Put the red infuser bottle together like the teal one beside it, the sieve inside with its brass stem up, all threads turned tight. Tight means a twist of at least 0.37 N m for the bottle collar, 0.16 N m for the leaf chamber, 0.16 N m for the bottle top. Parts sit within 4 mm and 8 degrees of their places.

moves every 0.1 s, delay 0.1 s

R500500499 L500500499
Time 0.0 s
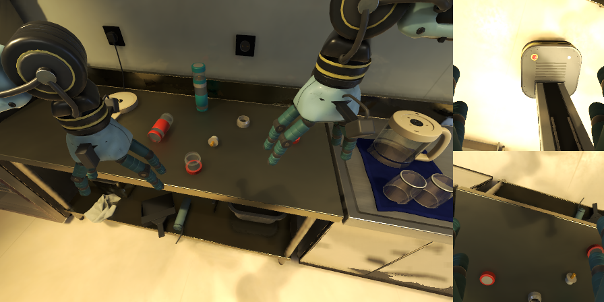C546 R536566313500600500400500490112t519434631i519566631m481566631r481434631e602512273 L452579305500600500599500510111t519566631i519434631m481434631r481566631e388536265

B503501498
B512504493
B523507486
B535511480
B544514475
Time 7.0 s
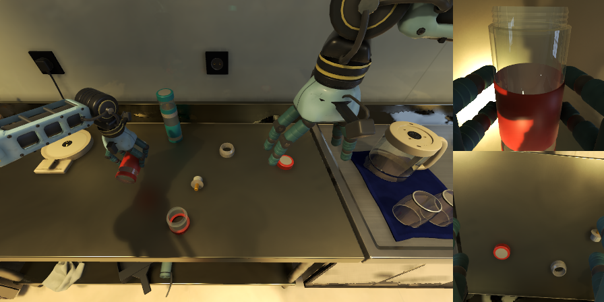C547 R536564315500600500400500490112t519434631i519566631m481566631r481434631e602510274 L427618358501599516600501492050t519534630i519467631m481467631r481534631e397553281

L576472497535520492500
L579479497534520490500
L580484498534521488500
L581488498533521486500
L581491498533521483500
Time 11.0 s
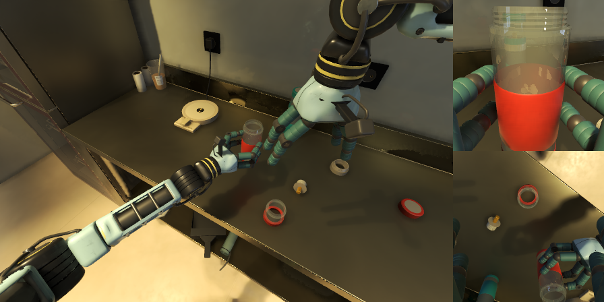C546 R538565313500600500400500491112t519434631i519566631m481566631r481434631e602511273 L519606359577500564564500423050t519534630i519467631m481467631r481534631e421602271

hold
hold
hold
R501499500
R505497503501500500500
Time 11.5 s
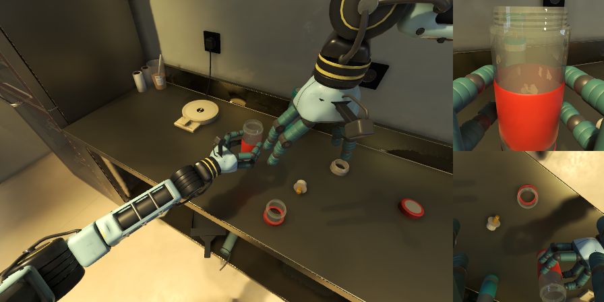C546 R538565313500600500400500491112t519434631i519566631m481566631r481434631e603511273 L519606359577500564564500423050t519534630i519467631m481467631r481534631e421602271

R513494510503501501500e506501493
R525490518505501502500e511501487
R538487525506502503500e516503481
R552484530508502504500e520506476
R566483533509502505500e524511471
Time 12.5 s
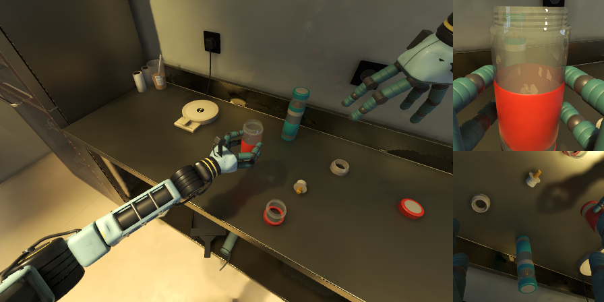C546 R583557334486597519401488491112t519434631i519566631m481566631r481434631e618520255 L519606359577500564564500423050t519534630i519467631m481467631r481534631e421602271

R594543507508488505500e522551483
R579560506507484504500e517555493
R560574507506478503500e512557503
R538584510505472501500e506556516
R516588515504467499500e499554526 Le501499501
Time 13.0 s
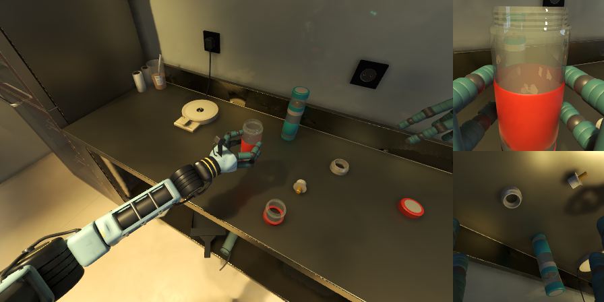C546 R617578338471592525407480468112t519434631i519566631m481566631r481434631e627542249 L519606359577500564564500423050t519534630i519467631m481467631r481534631e421602272

R497586520503462496500e493549536 Lt500472492
R482577525503458494500e486540544
R472566528504455490500e481530549
R469552529504454488500e478517549
R470538529505454485500e476509548
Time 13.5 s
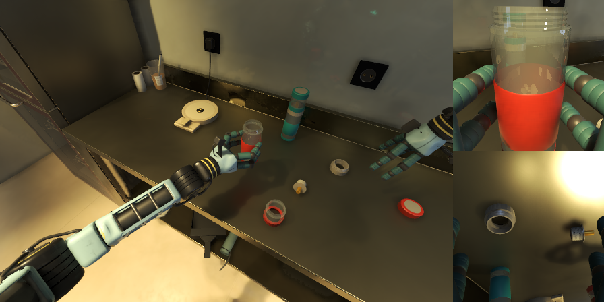C546 R614612347466593511439487422112t519434631i519566631m481566631r481434631e623561263 L519606360577500564564500423050t519534630i519467631m481467631r481534631e420602272

R475524529504456484500e474499546
R481512528504459483500e474494541
R487503526504463482500e476489536
R493496523503468483500e478486529
R497491519502474485500e480487525
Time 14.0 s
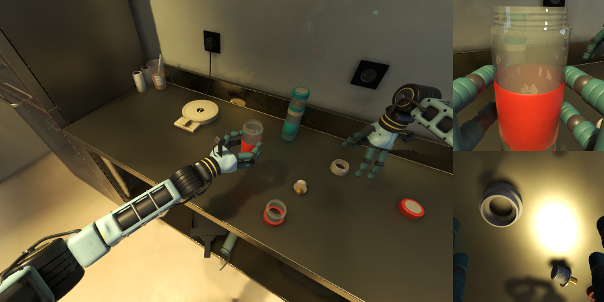C546 R606621359485599500494499400112t519434631i519566631m481566631r481434631e613562281 L519606360577500564564500423050t519534630i519467631m481467631r481534631e420602272

R500489515502480487500e484489520
R501490511502486490500e489491512
R500493506501491494500
hold
hold
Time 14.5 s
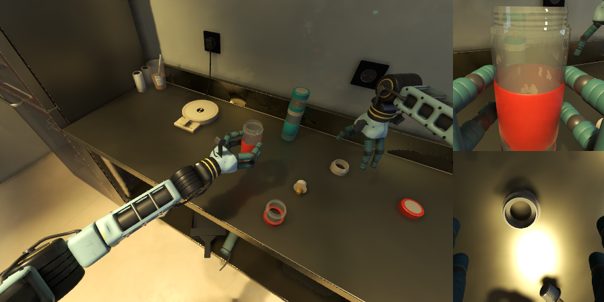C546 R607618365500600500519500402112t519434631i519566631m481566631r481434631e608557288 L519606360577500564564500423050t519534630i519467631m481467631r481534631e421602272

hold
hold
hold
R499499498
R498498497
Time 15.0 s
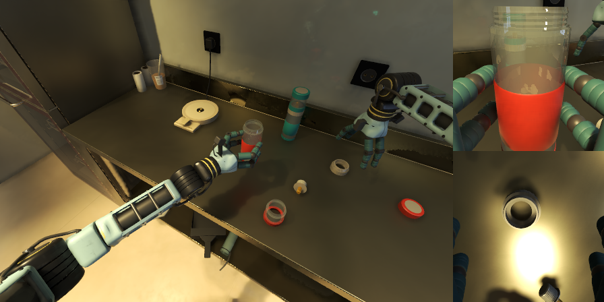C546 R607618365500600500519500402112t519434631i519566631m481566631r481434631e607557288 L519606360577500564564500423050t519534630i519467631m481467631r481534631e420602272

hold
hold
hold
R499499498t500501500i500499500m500499500r500501500 L499500499
R499502498500494500500t500512500i500488500m500488500r500512500 L500506499
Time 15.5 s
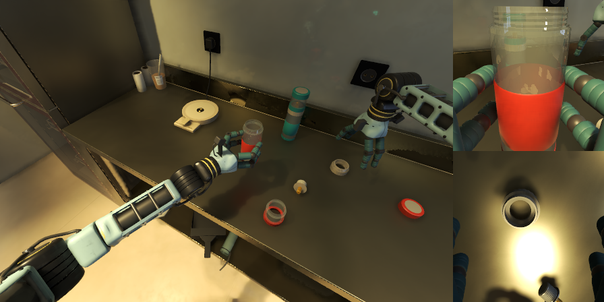C546 R607618364500600500519500402112t519434631i519566631m481566631r481434631e608557288 L519606360577500564564500423050t519534630i519467631m481467631r481534631e420602272

R499507498500487500500 L501514499
R499515498501473500500t500511500i500489500m500489500r500511500 L502528499500501500500
R499523499501462500500t500509499i500490499m500490499r500510499 L503539500e511501503
R500528499501454500500t500507500i500490501m500490501r500510501 L502543500500501500500e512499506
R499528499500452500500t500503500i500498500m500498500r500502500 L501541500e511497508
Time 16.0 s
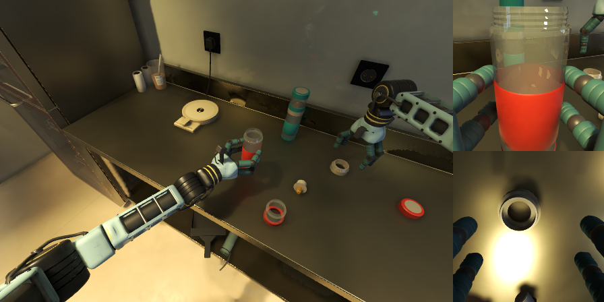C546 R607623364500600500550500413083t519451631i519550631m481550631r481450631e608558288 L520616359578500563563500422050t519534630i519467631m481467631r481534631e423603271

R499524498500461500500t500509500i500488500m500488500r500512500 L500533499
R499517498500474500500t500519499i500473497m500473497r500527497 L499524499
R499509498501487500500t500503500i500495500m500495500r500505500 L499514499
Rt500492500i500510499m500510499r500490499 L499508499
R499500498
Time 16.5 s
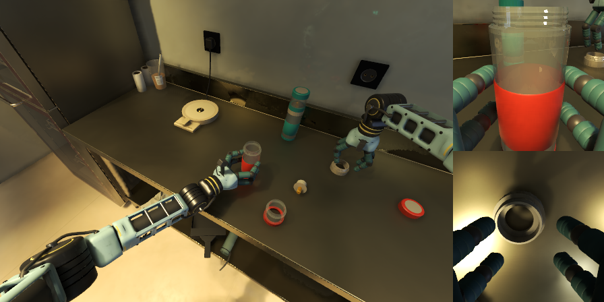C546 R607632364499600500582500442051t519465631i519531631m481531631r481469631e606562289 L521628360578500563563500422050t519534630i519467631m481467631r481534631e426603274

hold
R499499498500500499500i500504500m500504500r500496500
hold
R499499499
R499498499500500500500
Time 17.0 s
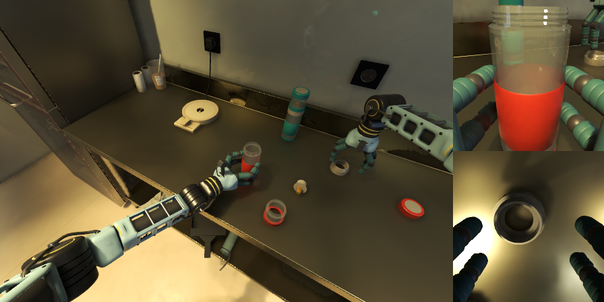C546 R607632364500600500583500444077t519453631i519547631m481547631r481453631e607562288 L521629360577500563563500423050t519534630i519467631m481467631r481534631e427603273

hold
hold
hold
L498499498
hold
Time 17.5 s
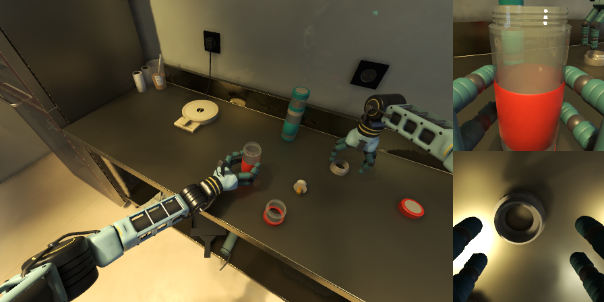C546 R607632364500600500583500444078t519453631i519547631m481547631r481453631e607562289 L521629360577500563563500423050t519534630i519467631m481467631r481534631e427603273

hold
hold
R499504501t500505500i500495500m500495500r500505500 L499500499
R498509503
R497518506t500505500i500495500m500495500r500505500 L499501499
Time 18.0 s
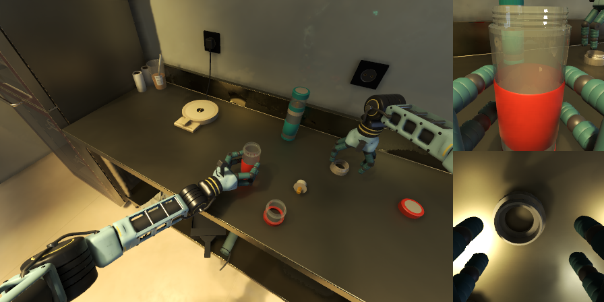C546 R607633365500600500583500444073t519456631i519545631m481545631r481455631e606562289 L520629360577500563563500423050t519534630i519467631m481467631r481534631e427603273

R496524507t500505500i500495500m500495500r500505500
R497524506t500505500i500495500m500495500r500505500 Lt500472493i500544479m500545479
R498520503t500505500i500495500m500495500r500505500
R499511501t500505500i500495500m500495500r500505500
Rt500505500i500495500m500495500r500505500
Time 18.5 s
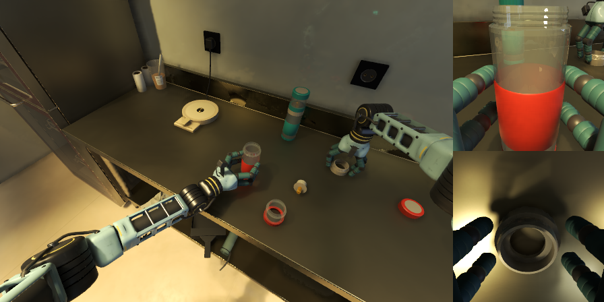C546 R606642367500600500583500444059t519463631i519538631m481538631r481462631e600566293 L520629360577500563563500423050t519534631i519468631m481468631r481534631e427603273

R499500499t500505500i500495500m500495500r500505500
Rt500505500i500495500m500495500r500505500
Rt500505500i500495500m500495500r500505500
Rt500505500i500495500m500495500r500505500
Rt500500499i500495500m500500499r500505500
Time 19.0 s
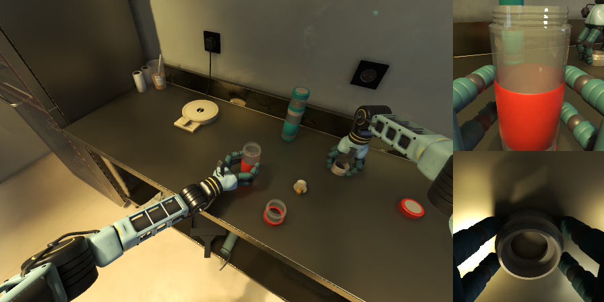C546 R606643368500600500583500444045t519470631i519532631m481533631r481468631e600567293 L520629360577500563563500423050t519534631i519468631m481468631r481534631e427603273

Rt500506498i500491498m500491498r500509498
Rt500518495i500474492m500473492r500526492
Rt500528490i500460482m500458482r500540482
R499494499t500529488i500457479m500456479r500543479
R499486499500499500500t499528489
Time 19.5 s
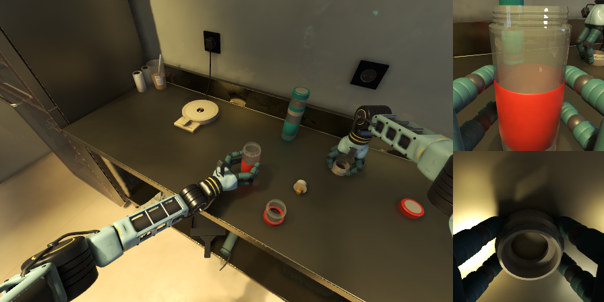C546 R606643367500600500583500444039t519473630i519529631m481530631r481471631e600567293 L520629360577500563563500423050t519534631i519468631m481468631r481534631e427603273

R492473498500489500500r500541480
R479459497500472500500
R463451495500456500500
R448449494500446500500
R438454494500441500500
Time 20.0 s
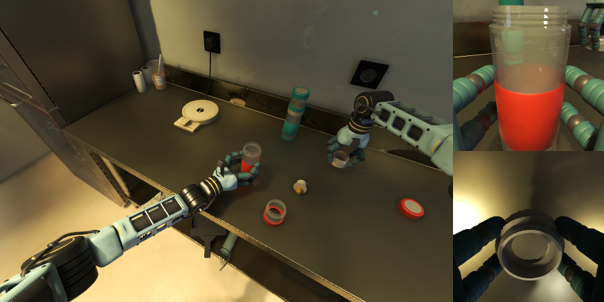C546 R598629367500600500597500474039t519474630i519529631m481530631r481472631e604562291 L520629360578500563563500422050t519534631i519468631m481468631r481534631e427603273

R431459493499439500500
R427464493499438500500
R425467493499438500500
R424470493499437500500e475488519
R423473493499438501500e471488520
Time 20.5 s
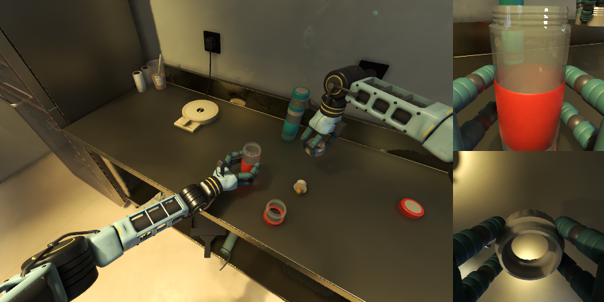C546 R570613365501600500581499558039t519474630i519529631m481530631r481472631e602556294 L520629360577500563563500423050t519534631i519468631m481468631r481534631e427603273

R423476492499438501500
R422478492500439501500
R423481492500440500500
R425485493500442500500
R436490494500450500500
